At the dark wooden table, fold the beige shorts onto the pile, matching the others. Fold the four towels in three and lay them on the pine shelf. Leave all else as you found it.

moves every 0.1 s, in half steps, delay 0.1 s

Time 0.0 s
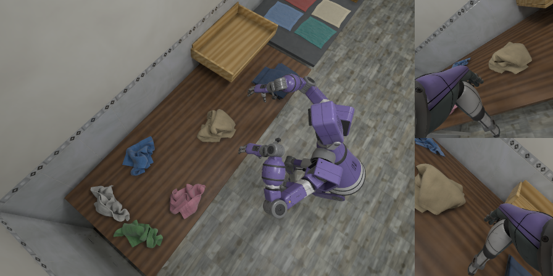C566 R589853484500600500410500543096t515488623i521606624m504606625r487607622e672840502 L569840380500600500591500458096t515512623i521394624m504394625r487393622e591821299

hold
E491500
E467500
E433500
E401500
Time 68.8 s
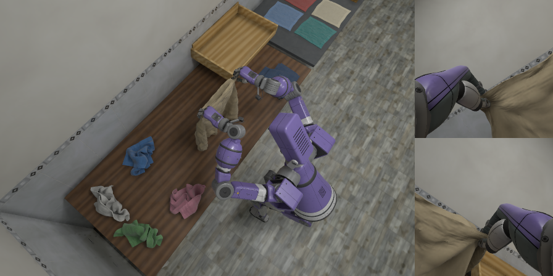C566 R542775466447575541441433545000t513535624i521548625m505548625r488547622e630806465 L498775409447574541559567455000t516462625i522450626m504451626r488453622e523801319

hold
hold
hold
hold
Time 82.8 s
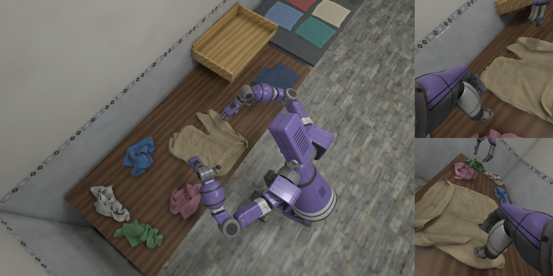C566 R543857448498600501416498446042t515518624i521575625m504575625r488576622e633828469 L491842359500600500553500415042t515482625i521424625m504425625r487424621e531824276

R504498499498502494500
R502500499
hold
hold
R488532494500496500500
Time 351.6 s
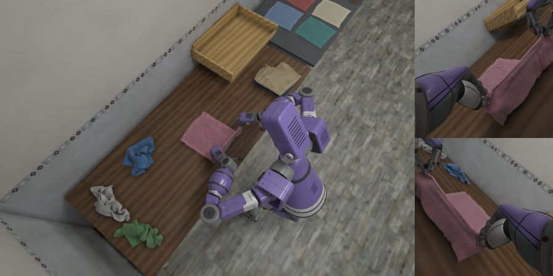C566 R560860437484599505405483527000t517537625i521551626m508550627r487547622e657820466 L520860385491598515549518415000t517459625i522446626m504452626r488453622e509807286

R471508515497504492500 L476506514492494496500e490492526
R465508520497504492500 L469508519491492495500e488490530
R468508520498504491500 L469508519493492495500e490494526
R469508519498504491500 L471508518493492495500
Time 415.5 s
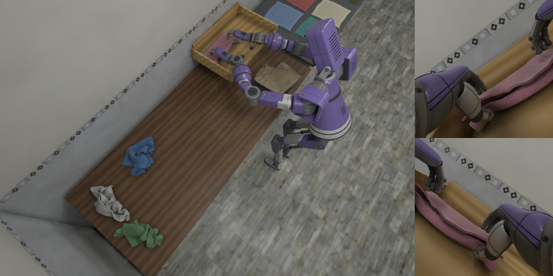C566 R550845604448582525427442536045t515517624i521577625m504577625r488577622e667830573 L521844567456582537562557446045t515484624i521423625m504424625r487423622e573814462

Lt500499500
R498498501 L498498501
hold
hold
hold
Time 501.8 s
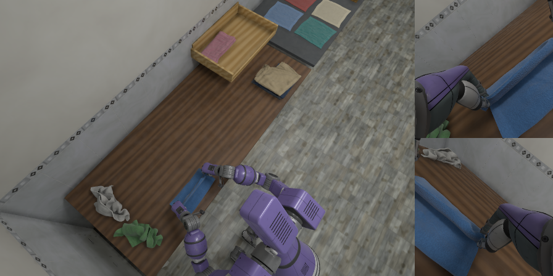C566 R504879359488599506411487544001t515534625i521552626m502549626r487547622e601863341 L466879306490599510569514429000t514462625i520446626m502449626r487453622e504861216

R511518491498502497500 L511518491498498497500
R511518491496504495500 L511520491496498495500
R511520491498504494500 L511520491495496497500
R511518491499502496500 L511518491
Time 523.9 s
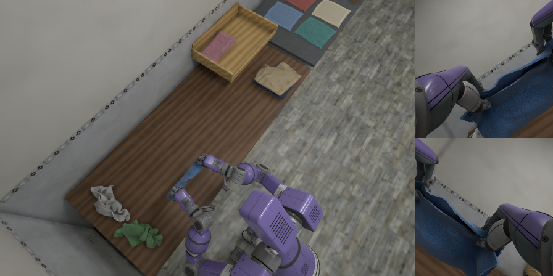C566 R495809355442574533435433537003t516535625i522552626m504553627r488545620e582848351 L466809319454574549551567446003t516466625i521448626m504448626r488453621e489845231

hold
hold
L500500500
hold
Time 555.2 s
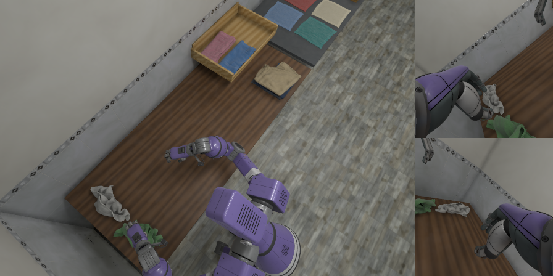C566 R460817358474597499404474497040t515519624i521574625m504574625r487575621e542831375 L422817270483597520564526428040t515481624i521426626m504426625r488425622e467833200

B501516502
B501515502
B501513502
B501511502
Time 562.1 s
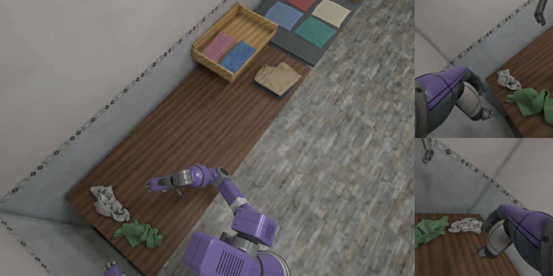C566 R442817321474597499403474495040t515519624i521574625m504574625r487575621e523831340 L406817233483597519565526429040t515481624i521426626m504426625r488425622e452833163

B466475444
B463473439
B466474444
B471478452
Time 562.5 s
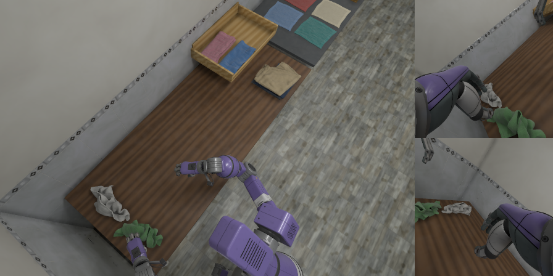C566 R484817345474596504405474514040t515519624i521574625m504574625r487575621e569831348 L432816265486597522550526418040t515481624i521426626m504426625r488425622e463833189

B480485467
B490493483
hold
hold
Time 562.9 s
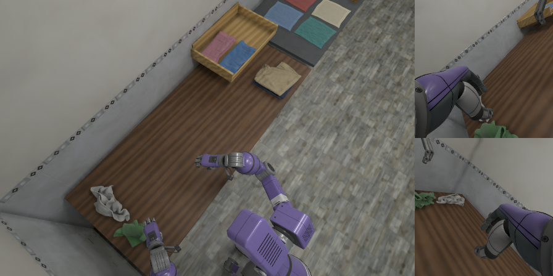C566 R499816350474596505406473520040t515519624i521574625m504574625r487575621e583831348 L441816274487596523545526415040t515481624i521426626m504426625r488425622e468833196

hold
hold
hold
hold
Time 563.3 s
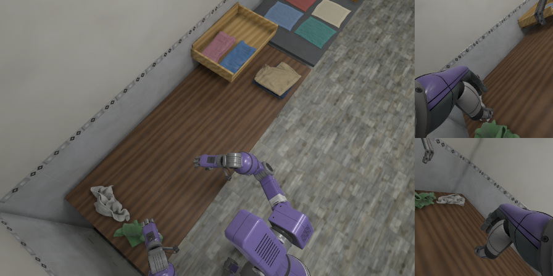C566 R498816350474596505406474520040t515519624i521574625m504574625r487575621e583831348 L441816274488596523545526415040t515481624i521426626m504426625r488425622e468833196

hold
L500536484496496498500t500504500i500496500m500496500r500496500
L501572469491490495500t500510500i500490500m500490500r500490500
L499584463489488493500t500512500i500488500m500488500r500488500
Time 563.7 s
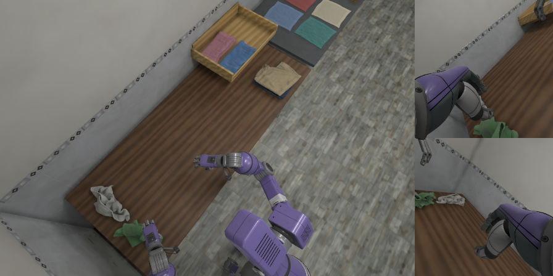C566 R498817350474597505406474520040t515519624i521574625m504574625r487575621e583831348 L441822272488597521547524415044t515483624i521424626m504424625r488423622e469835194

L497586461491488492500m500491500r500491500
L499584463491488495500t500505500
L499586463491488495500
L499584463489490493500
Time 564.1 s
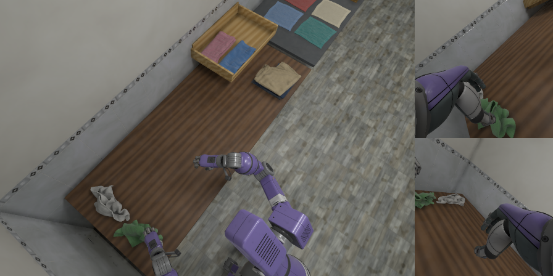C566 R498817350474597505406474520040t515519624i521574625m504574625r487575621e583831348 L440843262492599512557514419065t515494625i521413626m504413625r488412622e478844181

L500582464489490493500
L501574476491492495500
L503562488495494497500
L505560491496494495500
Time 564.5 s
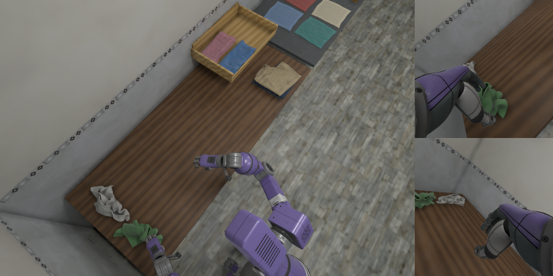C566 R498817350474597505406474520040t515519624i521574625m504574625r487575621e583831348 L441858256496600506562507422066t515494625i521413626m504413625r488412622e482847175

L504558489495496497500
L504560489495496497500
L505562491495496497500e526522495
L504560492496494498500
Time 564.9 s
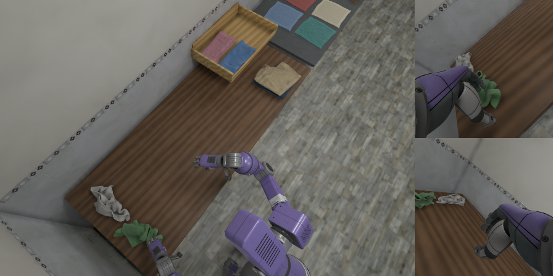C566 R498817350474597505406474520040t515519624i521574625m504574625r487575621e583831348 L442873254499600502565502424066t515494625i521413626m504413625r488412622e489853172

L504554492498496497500
L502534493498498497500
hold
L500500500
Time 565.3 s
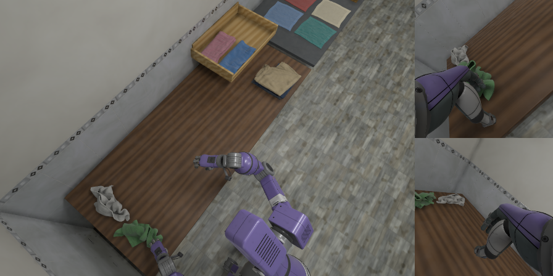C566 R498817350474597505405474520040t515519624i521574625m504574625r487575621e583831348 L442881252500600500567500426066t515494625i521413626m504413625r488412622e492855171

hold
L500502500
L503512498
L506522498
L508528497
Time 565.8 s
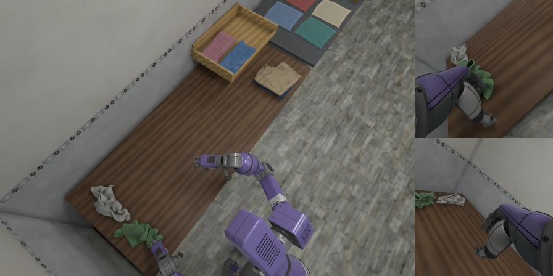C566 R498817350474597505405474520040t515519624i521574625m504574625r487575621e583831348 L443883252500600500567500426066t515494625i521413626m504413625r488412622e493855171

L506528498
L501526502
L495522504
L494516505
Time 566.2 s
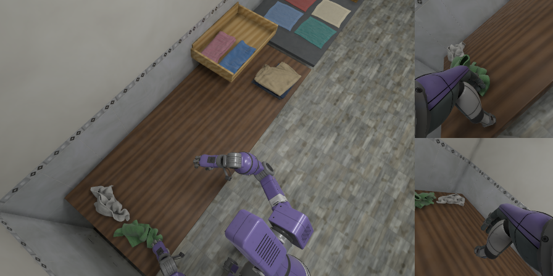C566 R498817350474597505406474520040t515519624i521574625m504574625r487575621e583831348 L443889252500600500567500426066t515494625i521413626m504413625r488412622e495857171

L495508504
L495506504
L498506501
L511504494
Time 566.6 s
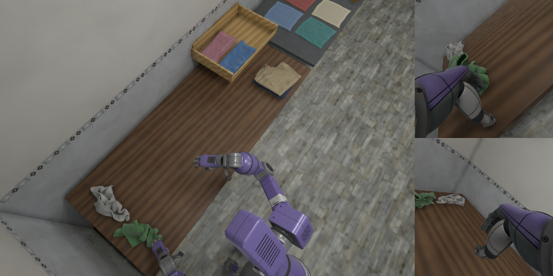C566 R498817350474597505406474520040t515519624i521574625m504574625r487575621e583831348 L442890253500600500567500426066t515494625i521413626m504413625r488412622e495857172

L520504487m500499500
L525504480
L527504479
L527502479
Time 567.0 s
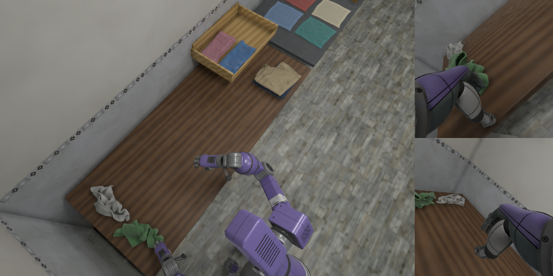C566 R498817350474597505406474520040t515519624i521574625m504574625r487575621e583831348 L447890250500600501567501426067t515494625i521412625m504411625r488412622e498857168

L527502479m500502500
L525504480
L525504480
L527502479
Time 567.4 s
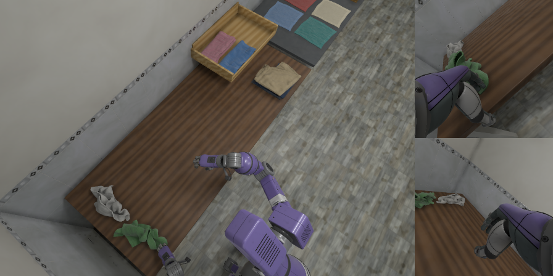C566 R498817350474597505406474520040t515519624i521574625m504574625r487575621e583831348 L453890246500600501567501426067t515494625i521412625m504412625r488412622e502856162

L525502477m500502500
L525504477
L524502481i500502500m500502500
L516502488
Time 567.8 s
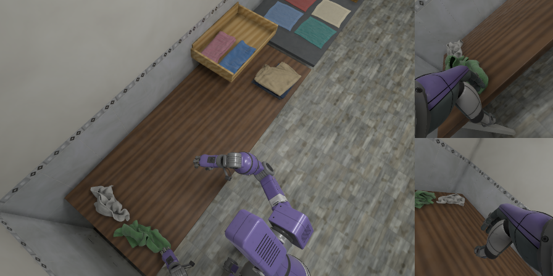C566 R498817350474597505406474520040t515519624i521574625m504574625r487575621e583831348 L457890242500600501567501426067t515494625i521412625m504412625r488412622e506855157

hold
hold
hold
Lm501501501
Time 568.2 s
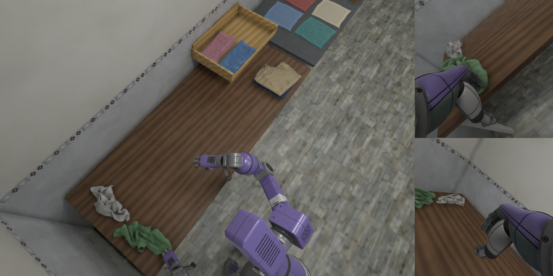C566 R498817350474597505406474520040t515519624i521574625m504574625r487575621e583831348 L458890241500600500567500426066t515494625i521412625m504413625r488412622e507854156

hold
hold
Lm501500500
Lm500499500
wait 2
L500494500
L497486505m499499500
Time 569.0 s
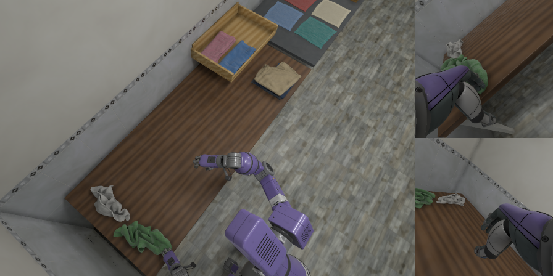C566 R498817350474597505406474520040t515519624i521574625m504574625r487575621e583831348 L458890241500600500567500426066t515494625i521413625m505413626r488412622e507854156

L484488515
L474496525i500499500
L481504518
L491508507
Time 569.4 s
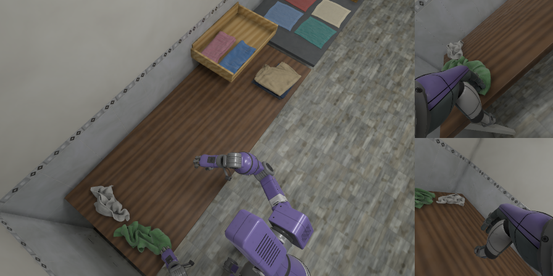C566 R498817350474597505406474520040t515519624i521574625m504574625r487575621e583831348 L455889244500600500567500426066t515494625i521414625m504412626r488412622e503855159

L498510501
L500510500
L509508493
L519504485m501500500
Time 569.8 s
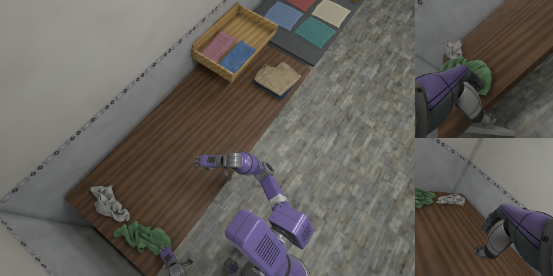C566 R498816350474597505406474520040t515519624i521574625m504574625r487575621e583831348 L454890245500600500567500426066t515494625i521413625m504413625r488412622e503855160

L525504480
L527504479
L527504479i500501500
L524504481500500500500m500502500
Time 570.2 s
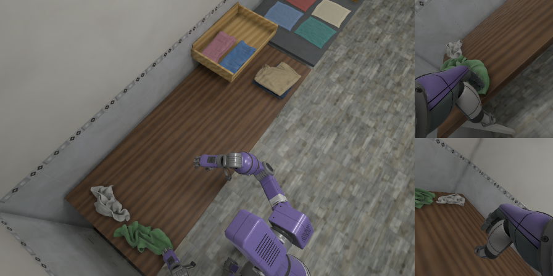C566 R498817350474597505406474520040t515519624i521574625m504574625r487575621e583831348 L459890241500600501567501426067t515494625i521412625m504412625r488412622e507854156

L517506486508500507500
L511506491517502515500i500502500
L508508494522504518500
L506508495523504520500
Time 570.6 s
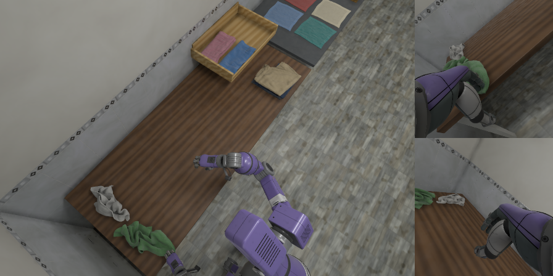C566 R498817350474597505405474520040t515519624i521574625m504574625r487575621e583831348 L462891239494600507566509426066t515494625i521412625m504413625r488412622e515853151

L505506493522502518500i500499500
L505506493523502520500i500499500m500499500
L503506495523502520500
L503506495523502520500
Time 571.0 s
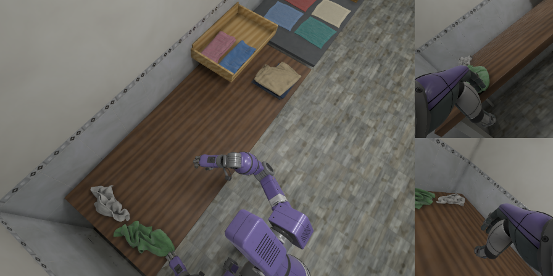C566 R498817350474597505406474520040t515519624i521574625m504574625r487575621e583831348 L463892238480595525561532428066t515494625i521413625m504413625r488412622e528853146

L505506496523502520500
L505508496523502520500
L500508497522502518500
L497510500522502518500
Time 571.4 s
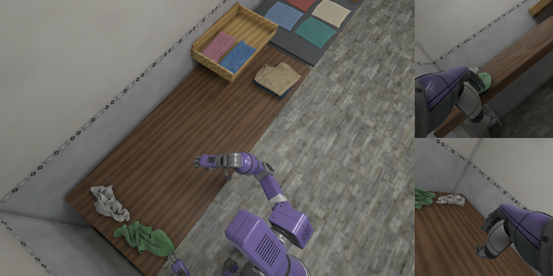C566 R498817350474597505406474520040t515519624i521574625m504574625r487575621e583831348 L463893238467585541554553434066t515494625i521413625m504412625r488412622e537852144

L498510501525502519500
L497510502525502519500
L496510501523500520500
L496510501522500518500
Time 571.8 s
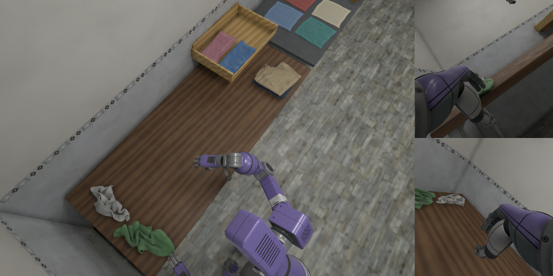C566 R498817350474597505406474520040t515519624i521574625m504574625r487575621e583831348 L462895238455568557542573446066t515494625i521413625m504412625r488412622e537853146

L495506504521502517500
L492502506520502515500
L491500507518500514500
L492500506517500512500
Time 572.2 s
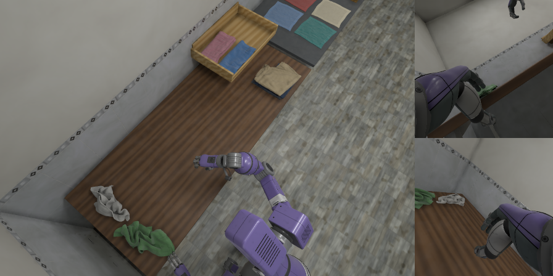C566 R498817350474597505406474520040t515519624i521574625m504574625r487575621e583831348 L461896239448554566533584457066t515494625i521413625m504412625r488412622e536856148

L495500504511500507500
hold
hold
hold
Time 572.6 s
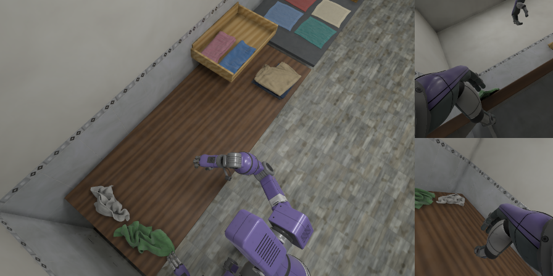C566 R498817350474597505406474520040t515519624i521574625m504574625r487575621e583831348 L459895240445545570528589464066t515494625i521413625m504412625r488412622e534859151

L498496507496490495500t500495500i500506500m500506500r500505500
L494492512492480493500t500489500i500511500m500511500r500511500
L496490514491476492500t500489500i500512500m500512500r500512500
L497488512493478491500t500489500i500506500m500507500r500507500
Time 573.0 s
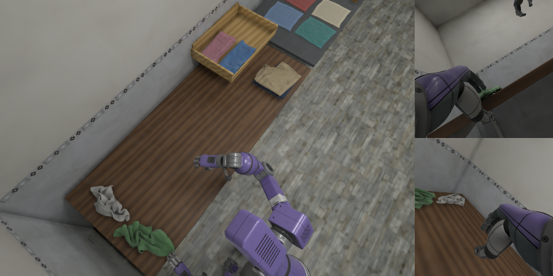C566 R498817350474597505406474520040t515519624i521574625m504574625r487575621e583831348 L458894242440551561536586464048t515485625i521422625m504422625r488422622e543862156

L497488512493478491500t500497500i500505500m500505500r500505500
L494490512490476490500t500497500m500503500r500503500
L493490513490476490500i500502500m500501500
L496490514493478491500t500491498i500505499m500503499
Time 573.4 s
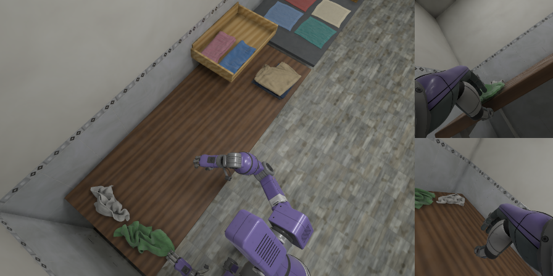C566 R498817350474597505405474520040t515519624i521574625m504574625r487575621e583831348 L457892244434559547549580466038t515480625i521427625m504427625r488427622e557868169

L496490508496488495500t500498500i500501500m500501500
L498492504t500494499i500504500m500503500
L497494502t500503501i500498501m500500501
L498492504
